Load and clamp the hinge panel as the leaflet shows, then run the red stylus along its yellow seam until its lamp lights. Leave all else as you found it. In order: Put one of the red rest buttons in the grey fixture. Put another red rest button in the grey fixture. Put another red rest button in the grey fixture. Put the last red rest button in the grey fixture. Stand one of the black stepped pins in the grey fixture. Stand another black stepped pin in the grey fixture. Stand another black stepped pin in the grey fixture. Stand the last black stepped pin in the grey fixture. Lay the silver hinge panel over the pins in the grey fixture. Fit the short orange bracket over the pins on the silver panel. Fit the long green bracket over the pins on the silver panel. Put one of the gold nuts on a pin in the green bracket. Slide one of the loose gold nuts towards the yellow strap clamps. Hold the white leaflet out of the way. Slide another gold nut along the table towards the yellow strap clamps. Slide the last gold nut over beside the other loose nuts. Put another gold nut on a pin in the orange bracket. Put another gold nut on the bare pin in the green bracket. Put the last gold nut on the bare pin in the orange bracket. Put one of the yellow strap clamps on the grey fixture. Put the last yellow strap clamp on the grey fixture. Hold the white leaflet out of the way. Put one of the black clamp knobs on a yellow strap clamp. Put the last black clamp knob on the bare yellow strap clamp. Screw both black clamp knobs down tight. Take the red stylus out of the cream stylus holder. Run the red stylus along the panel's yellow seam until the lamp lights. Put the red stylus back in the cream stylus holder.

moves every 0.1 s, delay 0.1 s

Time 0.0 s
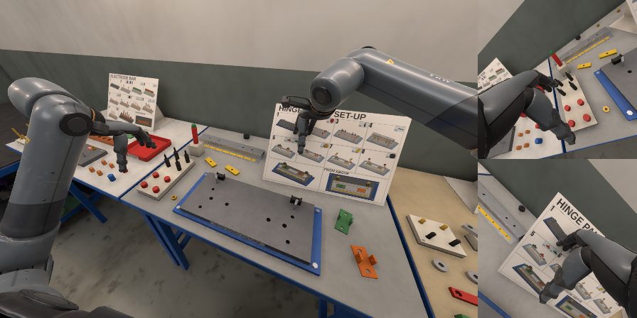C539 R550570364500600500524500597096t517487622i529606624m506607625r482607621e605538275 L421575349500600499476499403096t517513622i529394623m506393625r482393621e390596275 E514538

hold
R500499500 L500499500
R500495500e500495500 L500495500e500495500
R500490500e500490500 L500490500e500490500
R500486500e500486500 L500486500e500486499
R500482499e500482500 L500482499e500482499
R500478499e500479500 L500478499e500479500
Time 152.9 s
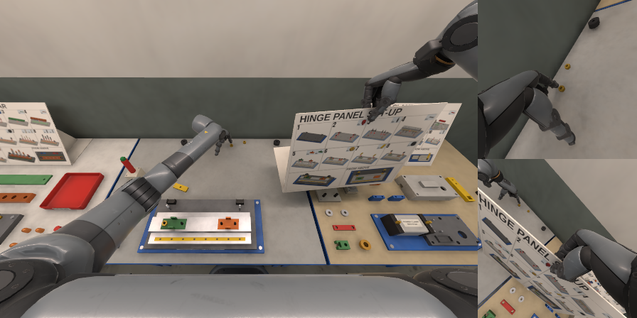C552 R589569342502596472479527594000t517538623i524552625m506550622r487547621e625550255 L479659393497600493450492414070t517513622i529396624m506457574r487460567e433599294 E500552

L500510499
L500506499
L498504498
L491504494
L484503489
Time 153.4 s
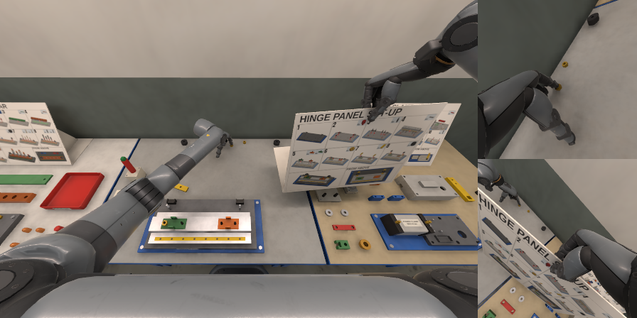C552 R589569342502596472479527594000t517538623i524552625m506550622r487547621e625550255 L480662393498600494450494414071t517513622i529395624m506457574r487460567e435600294 E500552

L479503485499500501500
L477502483
L477502483
L478502483
R500499500 L478502484
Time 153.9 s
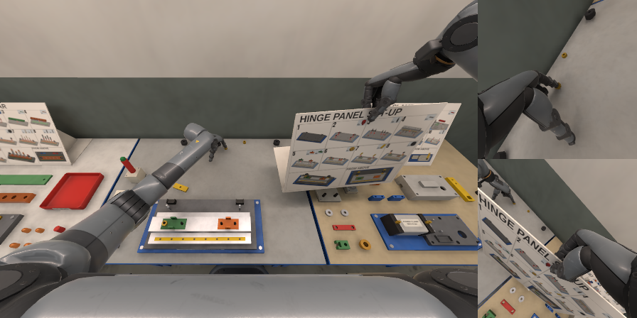C552 R589569342502596472479527594000t517538623i524552625m506550622r487547621e625550255 L470662386497600494450494414071t517513622i529394623m506457574r487460567e425604287 E500552

L478503484
L478502483
L477502483i500502501
L477503483
L478503483
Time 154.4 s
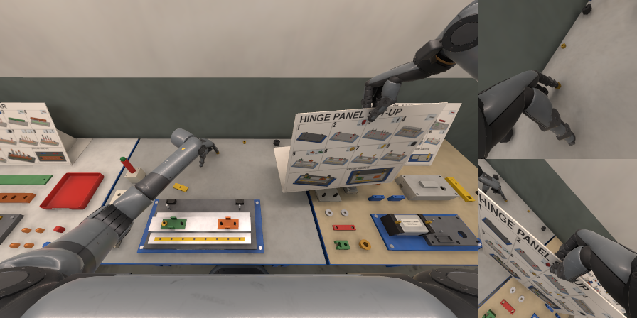C552 R589569342502596472479527594000t517538623i524552625m506550622r487547621e625550255 L459662378497600495450494414071t517513622i529394623m506457574r487460567e415607278 E500552

L478502483e481498485
L478502483i499504501
L478502483
L478503483i499504501
L477503483i499505502
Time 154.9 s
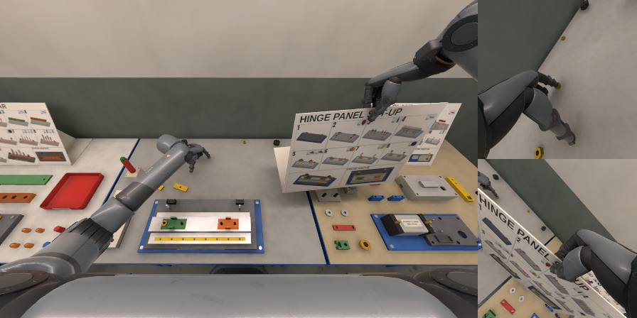C552 R589569342502596472479527594000t517538623i524552625m506550622r487547621e625550255 L448662370497600495450494414072t517513622i529393623m506457574r487460567e405607269 E500552

L477503483
L478502483i499506502
L478502483
L478503483
L478503483
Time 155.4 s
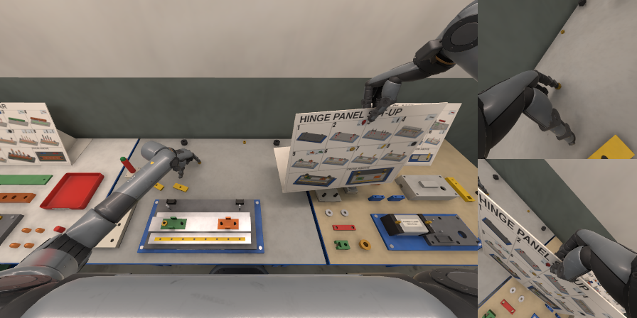C552 R589569342502596472479527594000t517538623i524552625m506550622r487547621e625550255 L437662362497600495450494414071t517513622i529395624m506457574r487460567e398605260 E500552

L479503485
L482501487
L491493492
L501485499
L517483510499498501500i500499500
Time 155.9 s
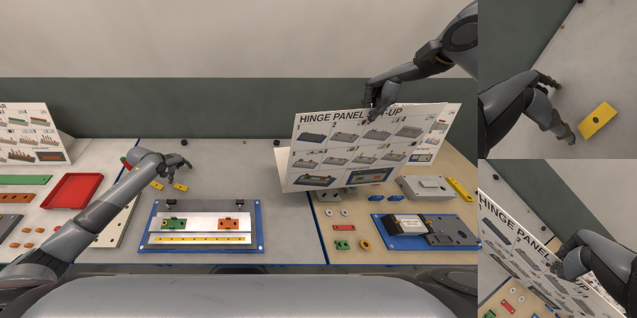C552 R589569342502596472479527594000t517538623i524552625m506550622r487547621e625550255 L429661355497600494450494414070t517513622i529397624m506457574r487460567e392603253 E500552

L531487518499496500500i500497499
L542491523500494500500i500497499
L545494525500493500500
L546497526500493500500
L546498526501494500500
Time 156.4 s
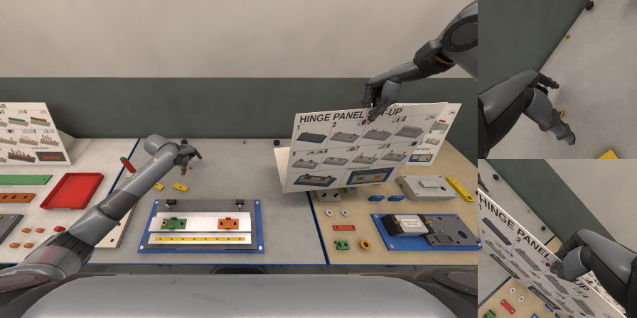C552 R589569342502596472479528594000t517538623i524552625m506550622r487547621e625550255 L445655364497600493457492410069t517513622i529398625m506457574r487460567e401606264 E500552

L546499526501495500500
L546499526501495500500
L547499526500494500500
L547499526500493500500
L546499527501493500500
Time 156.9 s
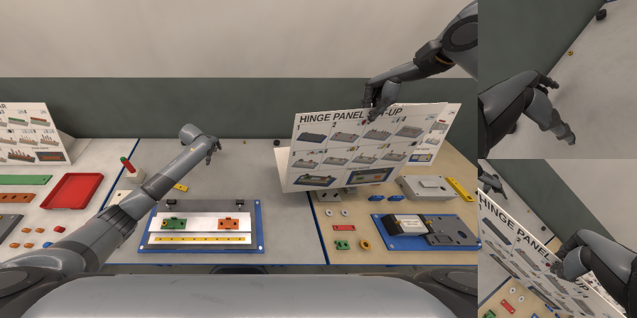C552 R589569342502596472479527594000t517538623i524552625m506550622r487547621e625550255 L470655378498600492467492406069t517513622i529398625m506457574r487460567e420608281 E500552

L545500526501493500500
L544500524501493500500e539481527
L540499523501494500500e535476526
L530499519501495500500e530480519
Re500497498 L520500512501497500500e524486511
